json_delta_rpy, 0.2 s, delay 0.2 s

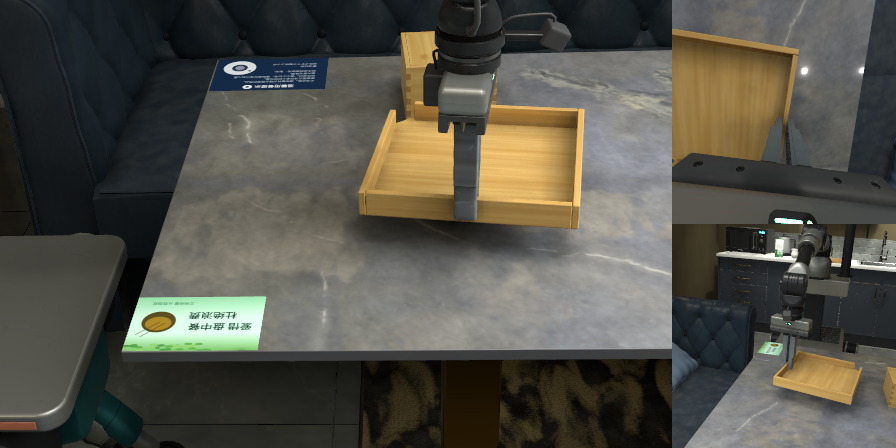R 705 -5 66, 0 0 -100, -16 -99 0, 8. Camera 636 -1042 693, -6 85 -53, 100 4 -4

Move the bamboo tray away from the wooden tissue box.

{"arm": {"position": {"x": -0.8, "y": -30.4, "z": -6.1}, "rotation": {"roll": 0.3, "pitch": -0.2, "yaw": -5.6}, "grip": 0.00}}
